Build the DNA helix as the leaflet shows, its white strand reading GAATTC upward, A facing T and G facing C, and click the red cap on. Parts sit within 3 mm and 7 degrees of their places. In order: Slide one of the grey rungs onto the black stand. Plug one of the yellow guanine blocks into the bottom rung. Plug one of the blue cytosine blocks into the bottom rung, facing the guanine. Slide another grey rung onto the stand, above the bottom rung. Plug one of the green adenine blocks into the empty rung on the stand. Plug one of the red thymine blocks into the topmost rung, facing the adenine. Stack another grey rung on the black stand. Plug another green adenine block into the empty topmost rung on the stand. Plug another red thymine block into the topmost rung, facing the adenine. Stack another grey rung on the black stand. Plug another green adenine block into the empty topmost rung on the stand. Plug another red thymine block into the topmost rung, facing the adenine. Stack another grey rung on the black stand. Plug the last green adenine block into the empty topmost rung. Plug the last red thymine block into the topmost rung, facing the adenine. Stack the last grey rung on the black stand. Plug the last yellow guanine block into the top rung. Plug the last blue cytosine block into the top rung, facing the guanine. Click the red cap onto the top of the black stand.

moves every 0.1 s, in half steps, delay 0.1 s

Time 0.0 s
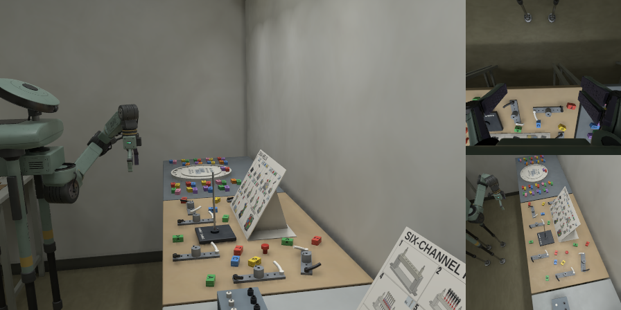C512 R385609693500600500488500599120e333590754

hold
R500494500
R500480500e500482500
R500466500e500464500
R500458500e500456500
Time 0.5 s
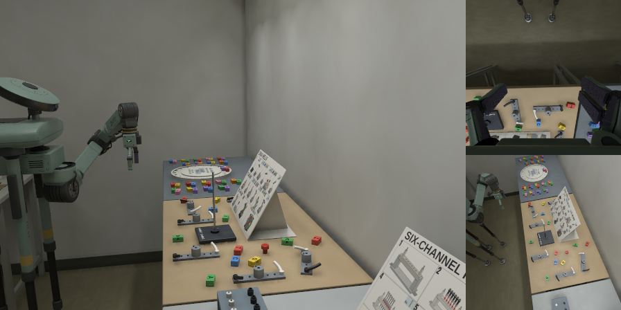C512 R385606693500600500488500599120e333589754

R500464500e500462502
R500476500e500476502
Re500490500
hold
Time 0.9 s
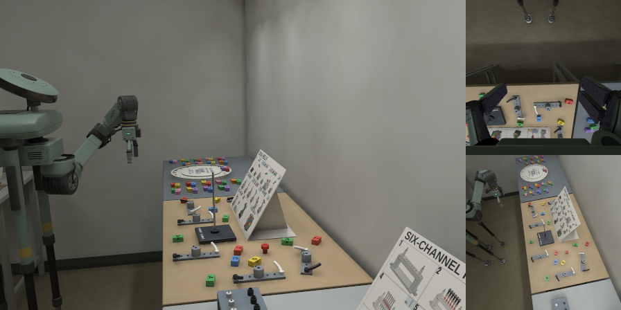C512 R385600693500600500488500599120e333581754

hold
hold
R512492503500500496460e489484495
R529490507501502492460e483472490
R549508511503502488460e494490497
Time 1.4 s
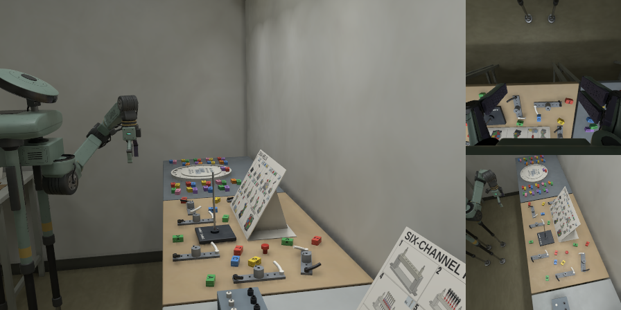C512 R386599694501600500488500599119e332580754

R570534516502504482460e511518507
R583552519502504478460e518538514
R591562520501504474460e518548516
R593566520501506474460e518552516
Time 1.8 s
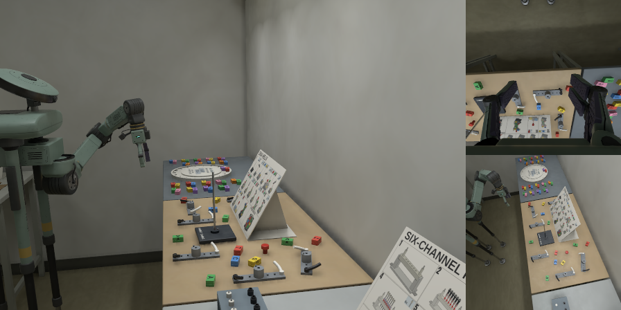C512 R400605697513599501490500600088e333581754

R593568520503506473467
R595570521503504472500
R595568519501504472500
R593566520501504472500
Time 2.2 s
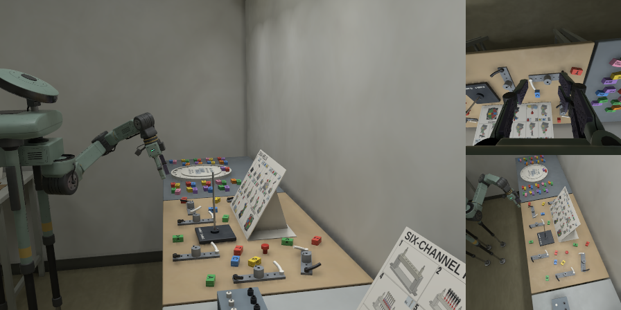C512 R422621702533594502494500600047e338595758

R591568520501504474500
R578566517500504478500
R560560511500504482500
R539550508500502486500
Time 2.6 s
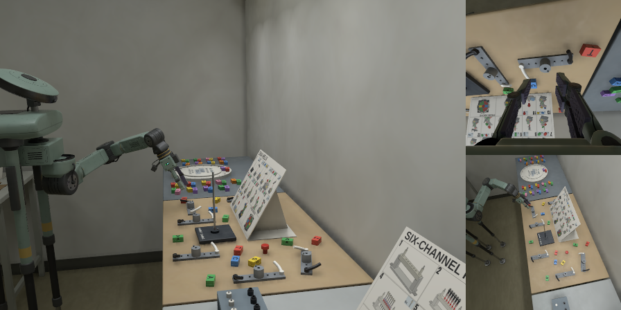C512 R439634706547588501497500600046e341604759

R521540504
R508522501500500496500
R502508500
hold
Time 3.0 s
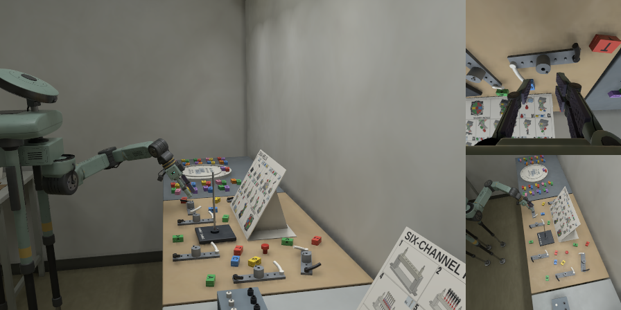C512 R444642707553585501498500600046e341610759

hold
R498516500
R498532500
R500538500
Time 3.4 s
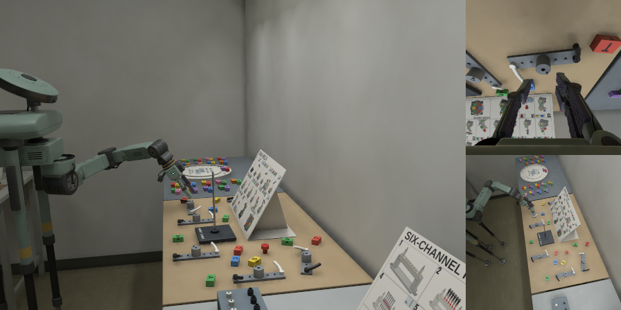C512 R444644707553585501498500600046e341611759

R500536498
R498530498
R500522500
R500516502
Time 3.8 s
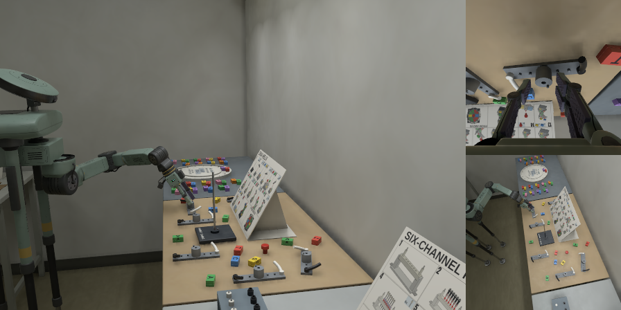C512 R444651707553585501498500600046e340615760

R500510502
hold
hold
R500500500500500500460
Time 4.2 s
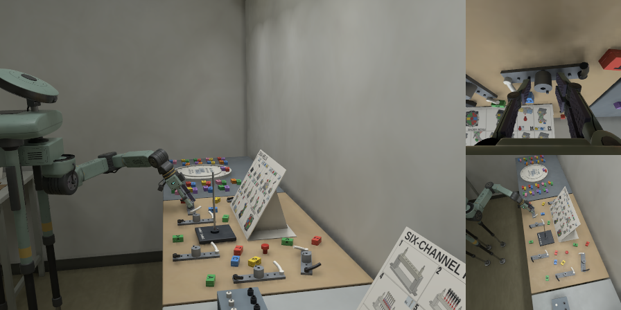C512 R444654707553585501498500600046e340616760

R500500500500500500460
R500500500500500500460
R500500500500500500460
hold
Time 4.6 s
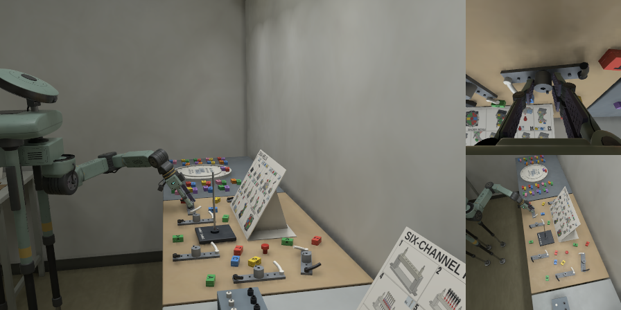C512 R444654707553585501498500600031e340616760

hold
hold
hold
R500498500
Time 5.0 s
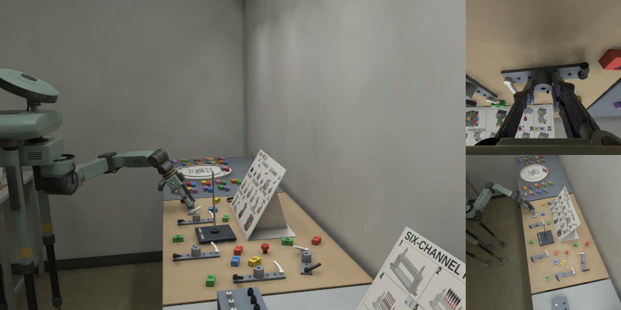C512 R444654707553585501498500600031e340616760

R500484500
R500468500
R500452500
R500448500e504476498
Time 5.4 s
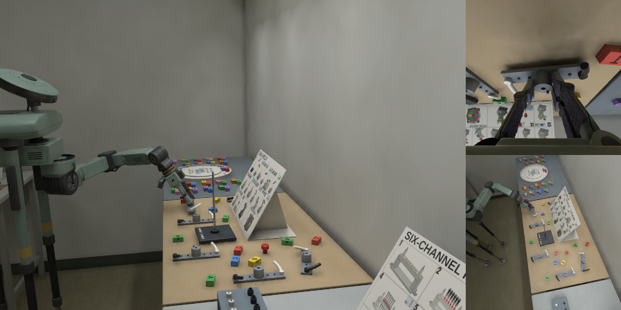C512 R444649707553585501498500600031e340614760

R500464498e506490497
Re506498497
hold
hold
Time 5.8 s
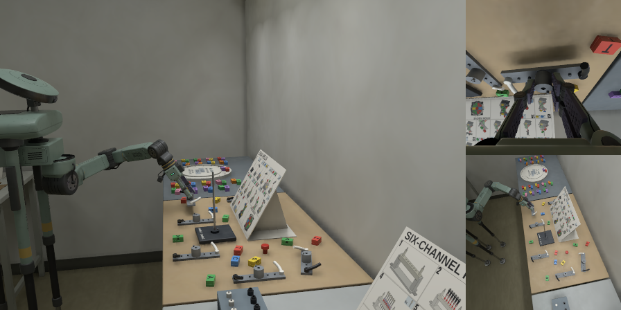C512 R444643707553585501498500600031e341611759

R501486488
R503468472500502500500
R506452449500502502500
R510442430500502502500
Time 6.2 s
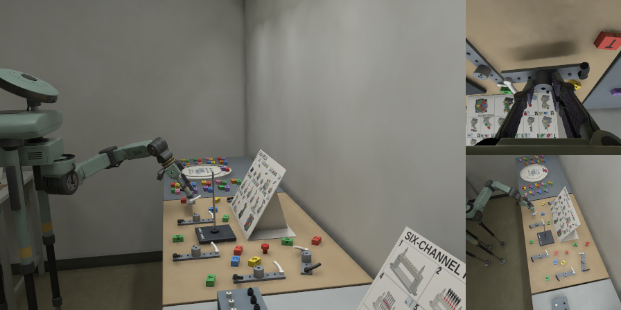C512 R444639703553585500499500600031e343609759

R513436416500502502500
R514428408500504502500
R515424406500504502500
R515422404500504500500
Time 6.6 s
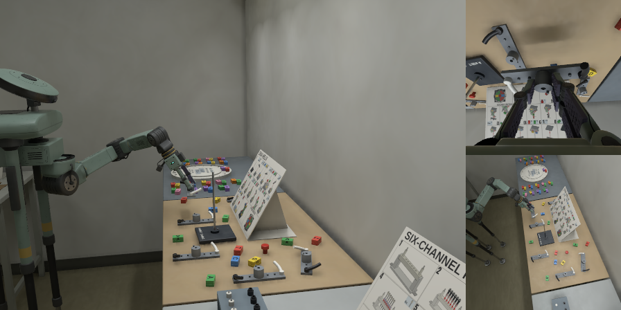C512 R448624685551586499501500600031e356598751

R518422407500504500500
R518420409500506500500
R522420409
R526420409500504498500e563470416
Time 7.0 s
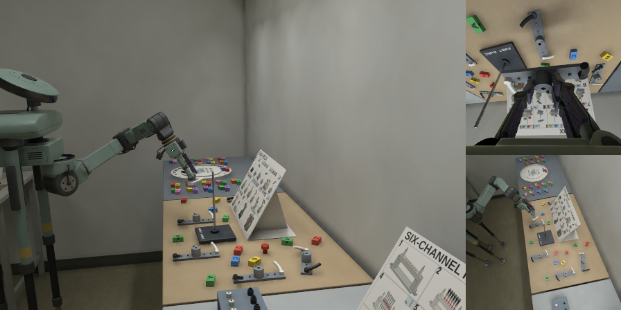C512 R452607665550586498505500600031e369585737

R534422410e568484408
R542428409500500498500e557474401
R550434408500494496500e544460390
R554442411499490494500e541474385
